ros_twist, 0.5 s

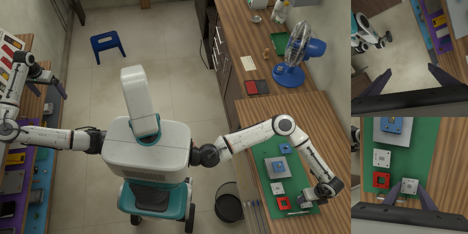R -2 -726 856, 0 0 -100, 26 -97 0, 56. L 286 540 1099, 0 0 -100, 0 100 0, 128. Base. Camera -359 -191 2139, 50 9 -86, 14 -99 -3

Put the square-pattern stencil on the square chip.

right_twist: {linear: {x: 0.129, y: 0.103, z: 0.064}, angular: {x: -0.01, y: 0.00, z: 1.32}}
right_gripper: {position: 0.052}
left_twist: {linear: {x: 0.000, y: 0.000, z: 0.000}, angular: {x: 0.00, y: 0.00, z: 0.00}}
left_gripper: {position: 0.128}
cmd_vel: {linear: {x: 0.000, y: 0.000}, angular: {z: 0.000}}
